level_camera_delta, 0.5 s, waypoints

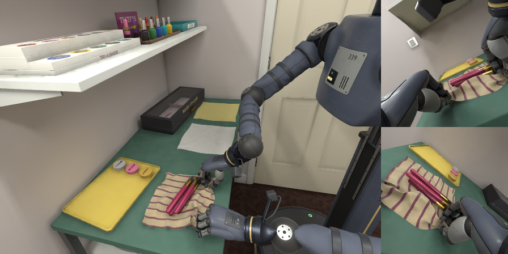R 40 548 527, -9 100 2, -92 -9 38, 4, tips 16 41 121, 21 60 124, 4 61 124, -13 60 122, -29 62 110. L 6 534 373, -56 75 34, 76 63 -15, 0, tips 14 -42 124, 22 -47 124, 4 -46 125, -13 -47 122, -27 -49 109. Base. Camera 1021, -3 50 87, 100 6 0

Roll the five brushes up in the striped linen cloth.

R507501497500500500540t499470504i500511501m500510501r500512500l501511500 L500500500t504476489i498512494m501506497r500500500l500500500 B500500500
